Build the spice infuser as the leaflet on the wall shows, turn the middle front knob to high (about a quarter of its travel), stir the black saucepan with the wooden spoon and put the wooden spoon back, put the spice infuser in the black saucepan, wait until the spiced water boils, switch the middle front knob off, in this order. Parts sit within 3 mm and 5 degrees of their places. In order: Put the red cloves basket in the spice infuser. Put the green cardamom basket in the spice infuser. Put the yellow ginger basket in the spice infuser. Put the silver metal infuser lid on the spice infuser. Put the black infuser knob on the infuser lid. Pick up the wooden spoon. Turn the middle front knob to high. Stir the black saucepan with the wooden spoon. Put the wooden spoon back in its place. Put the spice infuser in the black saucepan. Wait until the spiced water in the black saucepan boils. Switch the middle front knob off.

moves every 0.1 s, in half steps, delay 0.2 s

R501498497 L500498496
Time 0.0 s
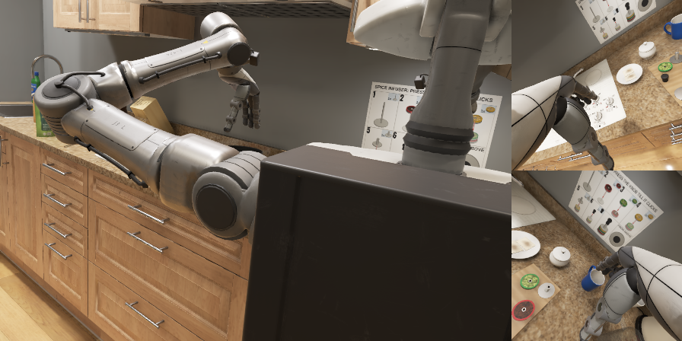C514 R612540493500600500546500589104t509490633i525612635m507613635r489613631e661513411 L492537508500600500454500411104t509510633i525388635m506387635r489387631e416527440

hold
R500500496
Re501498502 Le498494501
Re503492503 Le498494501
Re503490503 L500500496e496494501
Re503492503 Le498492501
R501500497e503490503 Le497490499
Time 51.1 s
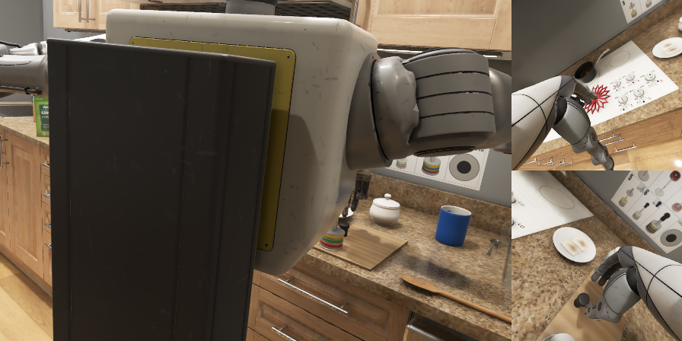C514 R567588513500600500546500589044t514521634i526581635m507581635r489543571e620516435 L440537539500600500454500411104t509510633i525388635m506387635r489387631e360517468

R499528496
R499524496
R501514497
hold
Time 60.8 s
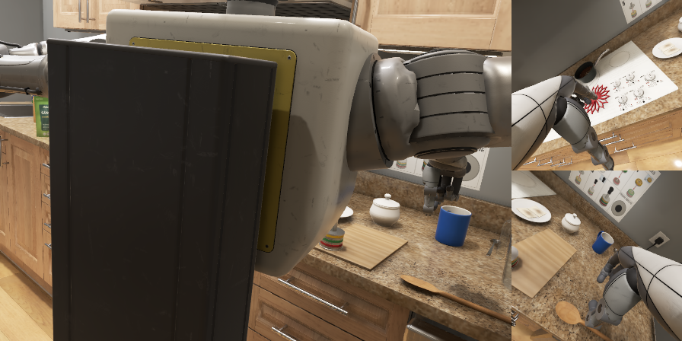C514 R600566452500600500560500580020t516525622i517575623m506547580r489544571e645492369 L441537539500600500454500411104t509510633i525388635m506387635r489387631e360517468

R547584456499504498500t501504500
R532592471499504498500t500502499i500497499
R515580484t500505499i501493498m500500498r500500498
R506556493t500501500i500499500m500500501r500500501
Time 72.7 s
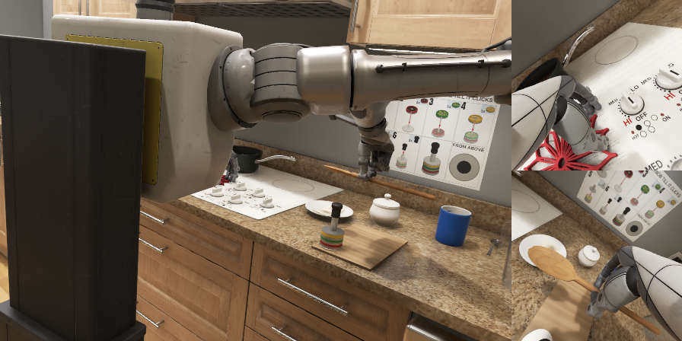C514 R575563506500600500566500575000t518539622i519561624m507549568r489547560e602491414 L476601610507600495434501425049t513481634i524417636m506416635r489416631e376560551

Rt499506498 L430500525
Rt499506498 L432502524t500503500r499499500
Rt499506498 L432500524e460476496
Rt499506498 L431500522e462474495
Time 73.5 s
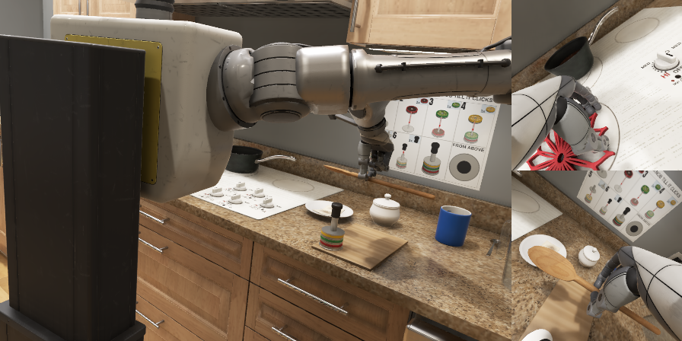C514 R575563506500600500566500575000t518539622i519561624m507549568r489547560e602491414 L447601620507600494434501425050t513482634i524417636m506416635r489416631e357551548

Rt499506498 L434500523
Rt499506498 L432500524m500502500
Rt499506498 L433500521r499499501
Rt499506498i501494497 L432500524
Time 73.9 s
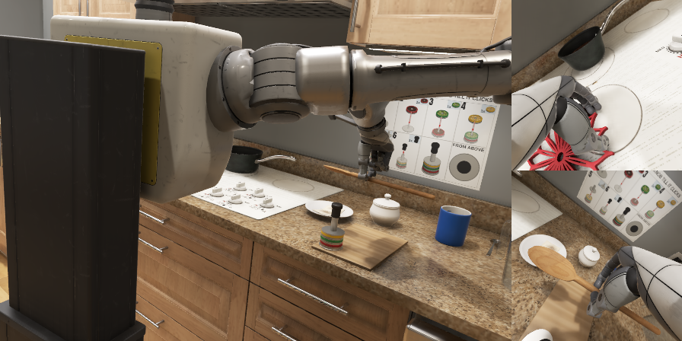C514 R575563506500600500566500575000t518539622i519561624m507549568r489547560e602491414 L433601626508600494434501425050t513482634i524417636m506415635r489416631e350546546

Rt499506498 L438498522t499504500i500496499m500498500r499494501
Rt499506498 L445494519i500496500r499493500
Rt499506498 L466484511m500498500r499493500
Rt499506498 L496468500
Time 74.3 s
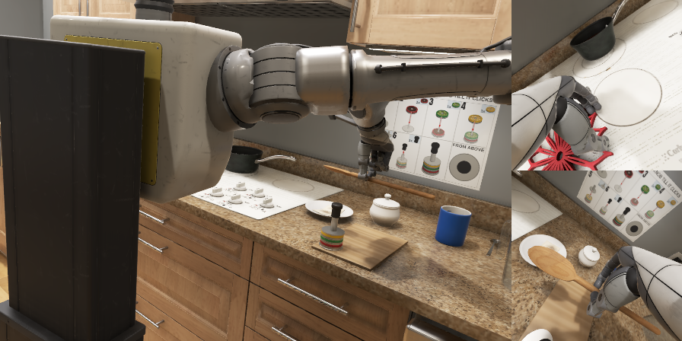C514 R575563506500600500566500575000t518539622i519561624m507549568r489547560e602491414 L420601631508600494434501425053t513484634i524415635m506414635r489414632e346542545

Rt499506498 L510468494r501500500
Rt499506498 L509480495r501502500
Rt499506498 Lr501503500
Rt499506498
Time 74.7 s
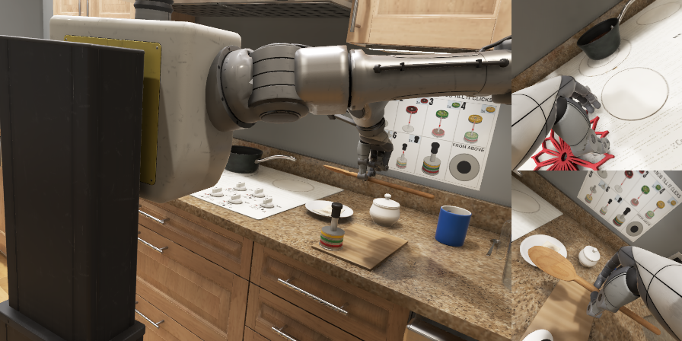C514 R574563506501600500566500575000t518539622i519561624m507549568r489547560e602491414 L418596631507600494434501425057t513486634i525413636m506413635r488409632e345540545

Rt499506498
Rt499506498
Rt499506498 L500498496
Rt499506498 L502498495
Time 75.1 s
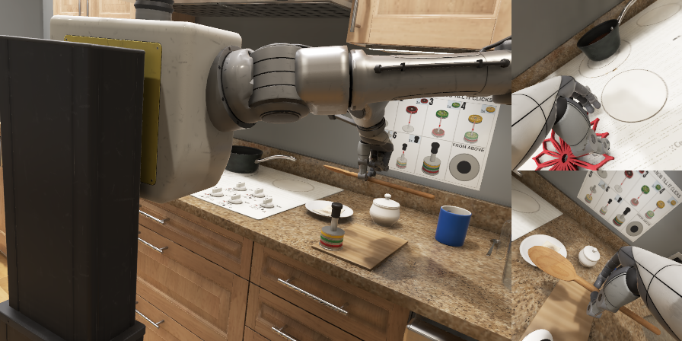C514 R574563506501600500566500575000t518539622i519561624m507549568r489547560e602491414 L418596631507600494434500425057t513486634i525413636m506413635r489412632e345540545

Rt499506498
Rt499506498
Rt499506498
Rt499506498
Rt499506498 L501492497t500498500i500502500m500502500r500502500
Rt499506498 L511472500t501495501i500505500m500505500r500505500
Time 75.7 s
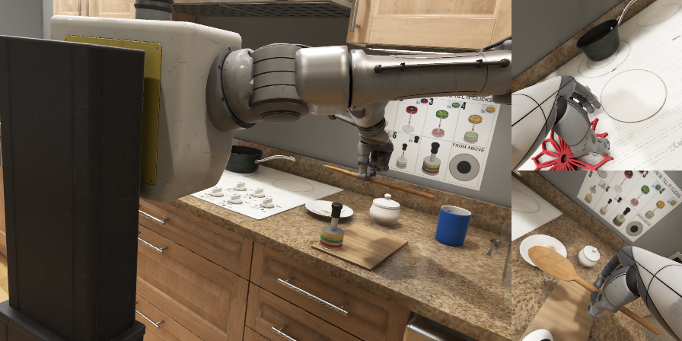C514 R575563506501600500566500575000t518539622i519561624m507549568r489547560e602491414 L419596631507600494434500425057t513486634i525413636m506413635r489412632e345540545

Rt499506498 L524450508501502502500t501492501i500508500m500509500r500508500
Rt499506498 L550440519503504501500t502490500i500510500m500510500r500510500
Rt499506498 L575444529503506503500t501496500i500506500m500505500r500506500
Rt499506498 L593454535503506503500t501496500i500504500m500504500r500505500
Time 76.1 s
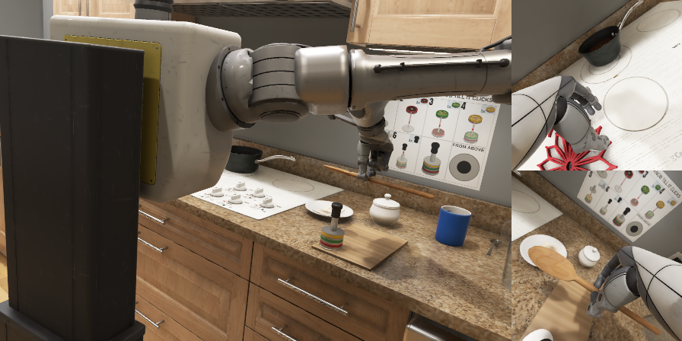C514 R574563506501600500566500575000t518539622i519561624m507549568r489547560e602491414 L424588633507600495433501426041t514478635i525421636m506422635r489420632e349537549

Rt499506498 L599464539503506503500t500498499i500503499m500501499
Rt499506498 L599470539503508503500t501490498i500507499m500504499
Rt499506498 L599474539506508504500t500498500i500501500m500501500
Rt499506498 L599474539506508504500t500496500i500502500m500501500
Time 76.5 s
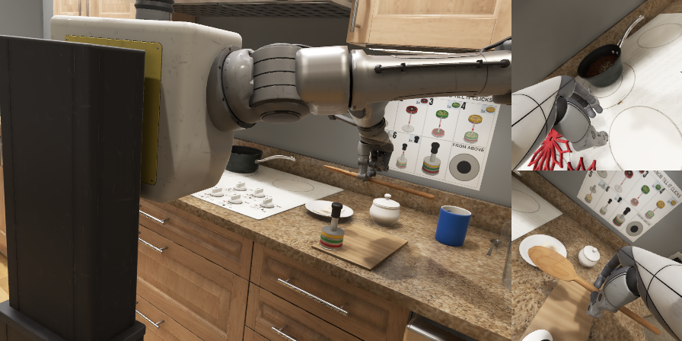C514 R575563506501600500566500575000t518539622i519561624m507549568r489547560e602491414 L445580642504600496429500430030t515473634i525427635m506425635r489425632e367537560

Rt499506498 L600476537505508502500t499503501i500497501m500499501
Rt499506498 L598476538505506502500i500498500
Rt499506498 L591480536505506502500m500499500
Rt499506498 L571482529505506502500
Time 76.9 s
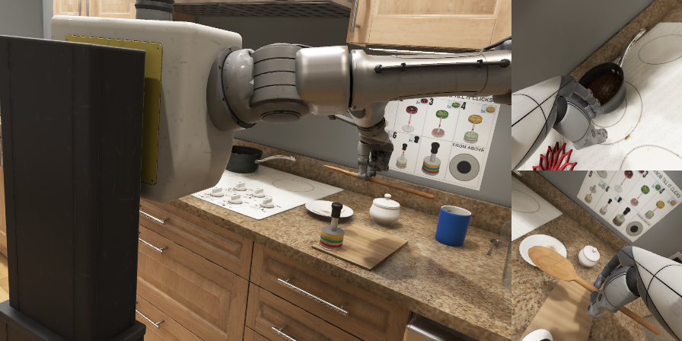C514 R575563506501600500566500575000t518539622i519561624m507549568r489547560e602491414 L466575651501600498425500434030t515472634i525426636m506426636r489425632e391534567

Rt499506498 L550488517
Rt499506498 L524492508
Rt499506498 L504496500503500501500
Rt499506498
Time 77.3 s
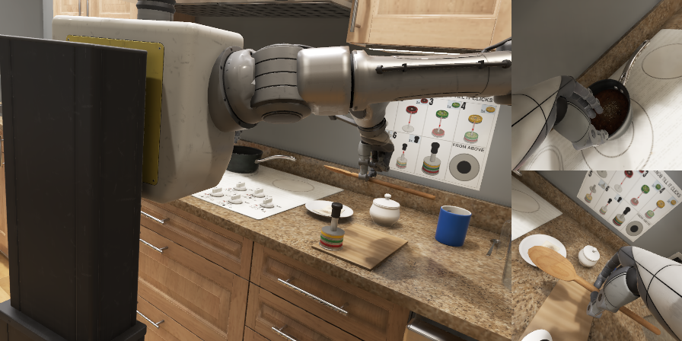C514 R575563506500600500566500575000t518539622i519561624m507549568r489547560e602491414 L478573656500600499423500436031t515473634i525426635m506425635r489425632e407529569

Rt499506498 L497498497502500499500
Rt499506498
Rt499506498
Rt499506498
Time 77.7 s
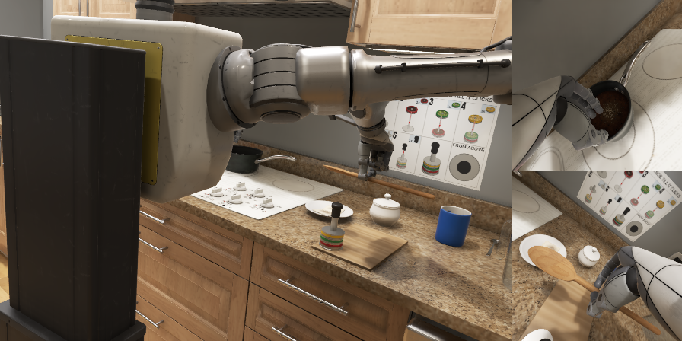C514 R575563506500600500566500575000t518539622i519561624m507549568r489547560e602491414 L478573656500600500423500436031t515473634i525426635m506425635r489425632e407529569

Rt499506498
Rt499506498 L495500498
Rt499506498 L493500498
Rt499506498
Rt499506498
Rt499506498
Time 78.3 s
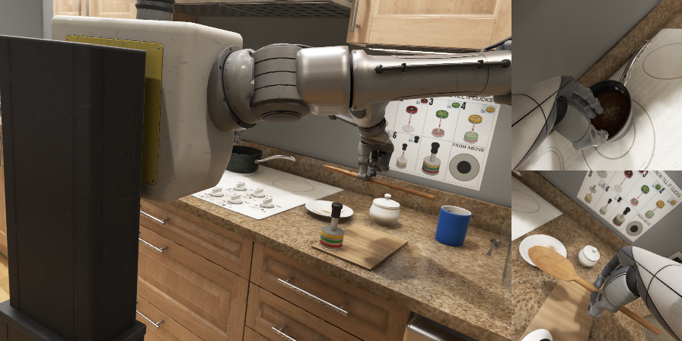C514 R575563506500600500566500575000t518539622i519561624m507549568r489547560e602491414 L478573656500600500423500436031t515473634i525426635m506425635r489425632e406530569

Rt499506498
Rt499506498 L493510494
Rt499506498 L484532491500496500500
Rt499506498 L479546491
Rt499506498 L485546493
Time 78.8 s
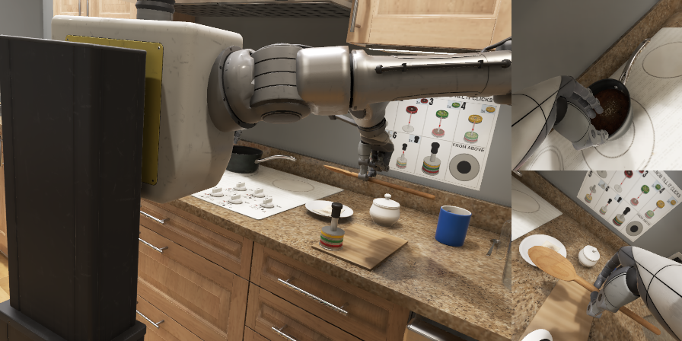C514 R575563506500600500566500575000t518539622i519561624m507549568r489547560e602491414 L476576656500600500424500435031t515473634i525426635m506425635r489425632e405532569

Rt499506498 L492542495e505512496
Rt499506498 L496540495500498500500
Rt499506498 L499528496
Rt499506498
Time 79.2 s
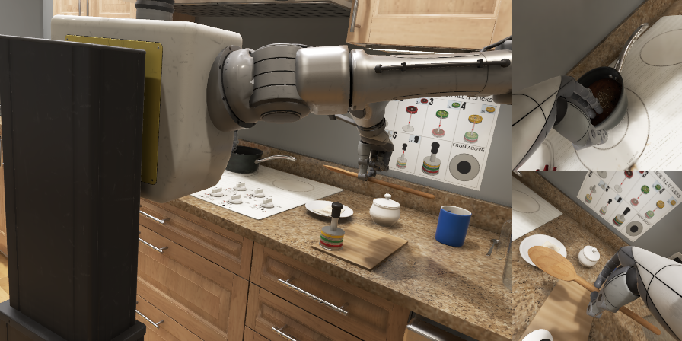C514 R575563506500600500566500575000t518539622i519561624m507549568r489547560e602491414 L474586655500600500425500434031t515473634i525426635m506425635r489425632e403536568

Rt499506498
Rt499506498 Lt500498500i500501500m500501500r500503500
Rt499506498 Lt501494500i500504500m500505500r500506500
Rt498506498 Li500504500r500506500
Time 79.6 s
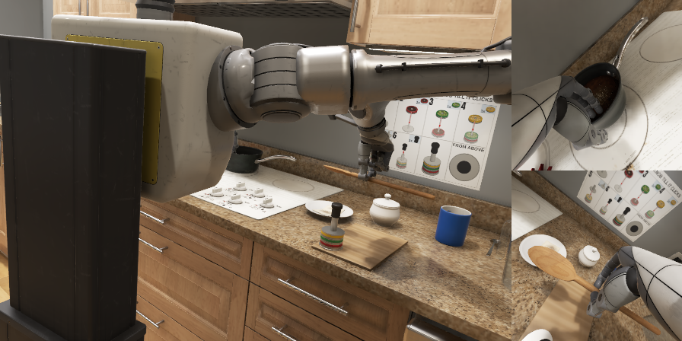C514 R575563506500600500566500575000t518539622i519561624m507549568r489547560e602491414 L474588655500600500425500434031t515473634i525426635m506425635r489426632e403537567

Rt498506498 Lt501495500i500505500m500505500r500506499
Rt498506498 Lt501496500i500505500m500505500r500506499
Rt498506498 Lt501496500i500505500m500505500r500506500
Rt498506498 Lt501496500i500505500m500505500
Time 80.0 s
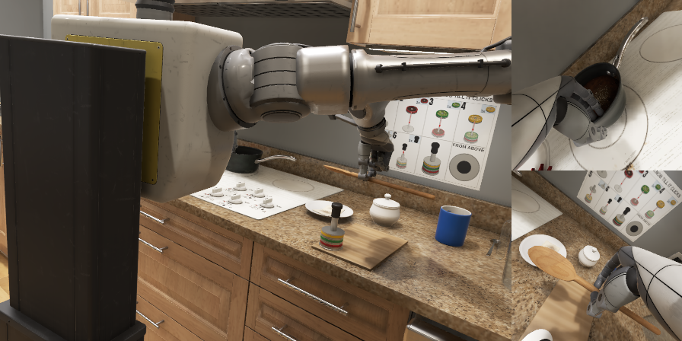C514 R575563506500600500566500575000t518539622i519561624m507549568r489547560e602491414 L474588655500600500425500434018t516466634i525432635m506432635r489434631e403537567

Rt498506498 Lt501496500i500505500m500505500r500505500
Rt498506498 Lt501496500i500505500m500505500r500500499
Rt498506498 Lt501496500i500505500m500505500r500499499
Rt498506498 Lt501496500i500505500m500505500
